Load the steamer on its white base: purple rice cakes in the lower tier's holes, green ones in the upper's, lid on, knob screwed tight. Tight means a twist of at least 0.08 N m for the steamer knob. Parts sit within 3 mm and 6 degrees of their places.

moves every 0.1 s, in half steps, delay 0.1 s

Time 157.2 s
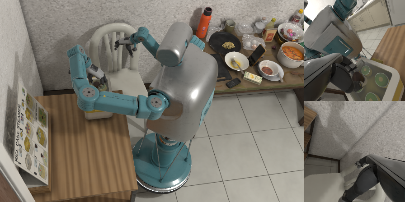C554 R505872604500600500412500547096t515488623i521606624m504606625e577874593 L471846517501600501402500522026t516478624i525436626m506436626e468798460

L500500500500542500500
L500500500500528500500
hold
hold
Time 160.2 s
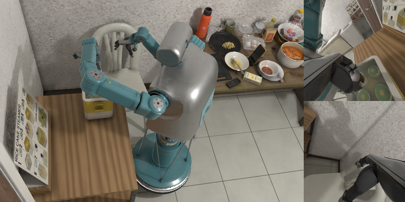C554 R505872604500600500412500547096t515488623i521606624m504606625e578874593 L471846517500600500452500588025t514477624i525437626m506436626e472785473

L500488500t502480495
L500492500
L500494500
hold
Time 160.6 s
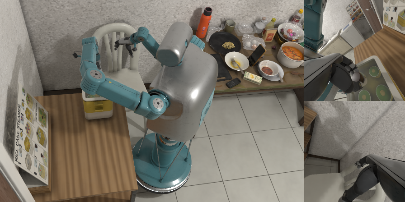C554 R505872604500600500412500547096t515488623i521606624m504606625e578874593 L471844517500600500452500588025t514477624i525437626m506436626e473784473

hold
hold
L500492500
L502486499
L502478499
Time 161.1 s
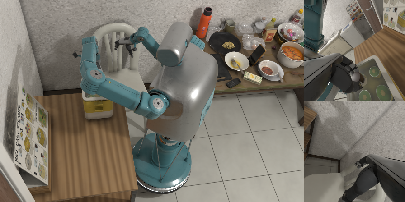C554 R505872604500600500412500547096t515488623i521606624m504606625e578874593 L471843517500600500452500588025t514477624i525437626m506436626e473784473

L500474500500498500500t503480495
L500468500500484500500
L500466500500470500500e504484494
L499462498500462500500e504484488
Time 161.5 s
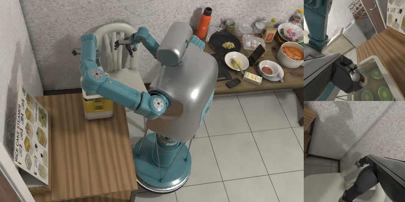C554 R505872604500600500412500547096t515488623i521606624m504606625e578874593 L471836517500600501442500582025t515477624i525437626m506437626e473781472

L498460496500460500500e503484486
L500454494500462500500e505480481
L498446490500462500500e506476478
L497442486500462500500e506476474
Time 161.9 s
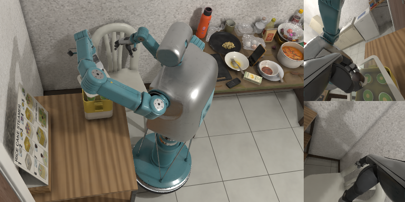C554 R505872604500600500412500547096t515488623i521606624m504606625e578874593 L471828516500600501424500564026t515477624i525437626m506437626e474778469

L497444482499462498500e507478469
L496448474499462498500e506480463
L493454466500462500500e505484455
L492462458500462500500e506486446
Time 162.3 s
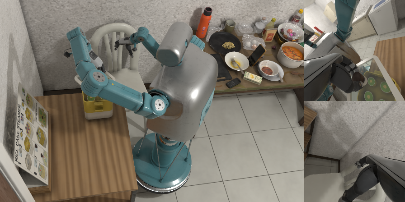C554 R505872604500600500412500547096t515488623i521606624m504606625e578874593 L470815510500600500407500537025t515477624i525437626m506437626e476773460

L491472452500462500500e506492439
L490484448500462500500e506498435
L488496444500462500500e506506431
L488506444499462498500e509508432
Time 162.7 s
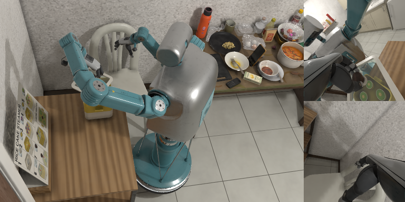C554 R505872604500600500412500547096t515488623i521606624m504606625e578874593 L468812501500600501401500512025t515477624i525437626m506437626e477772449

L489514446499464498500
L490522448498464501500
L490526450498462501500
L489530453500462500500
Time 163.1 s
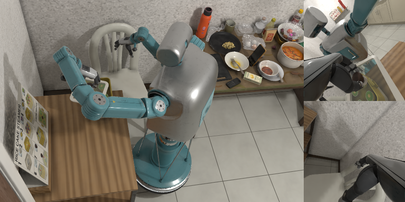C554 R505872604500600500412500547096t515488623i521606624m504606625e578874593 L465817488500600500402500481025t515477624i525437626m506437626e480777430

L491534456500462500500
L492538458500462500500
L492538460500462500500
L492540460500462500500
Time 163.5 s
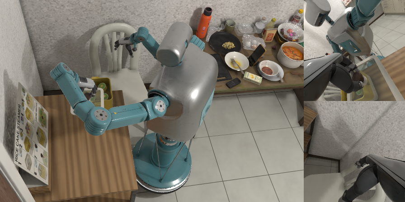C554 R505872604500600500412500547096t515488623i521606624m504606625e578874593 L464824480500600500410500457025t515477624i525437626m506437626e483782420

L491540463500462500500
L493542466500462500500
L493544468500462500500
L495546467500462500500t503479495i497512496
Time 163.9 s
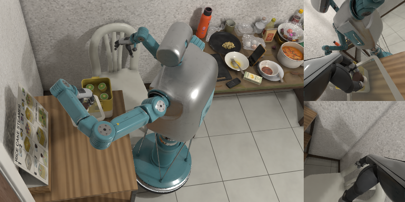C554 R505872604500600500412500547096t515488623i521606624m504606625e578874593 L462833472500600500426500433025t515477624i525437626m506437626e488791409

L494548470500462500500
L495548472500462500500
L496548474500462500500
L496550474500464500500
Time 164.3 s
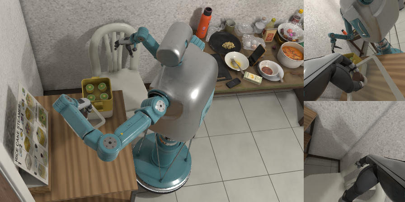C554 R505872604500600500412500547096t515488623i521606624m504606625e578874593 L461845465500600500451500413026t516478625i524437626m506437626e497802398

L495552476500462500500
L495552478500462500500
L496552480500462500500
L497552482500462500500
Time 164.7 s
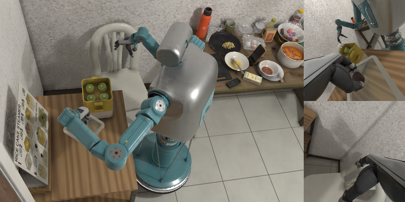C554 R505872604500600500412500547096t515488623i521606624m504606625e578874593 L460857460501600500477500403026t516478625i524437626m506437626e505810393

L498552484498462501500
L497554486498462501500
L497554488500462500500e533510485
L498554490501462502500
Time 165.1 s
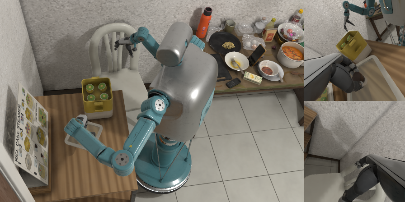C554 R505872604500600500412500547096t515488623i521606624m504606625e578874593 L459868457501600500502500400026t516478625i524437626m506437626e511815390

L501554491501462502500
L500546496500462500500t501479494
L499540498500464500500
L499534498500464500500e511494495
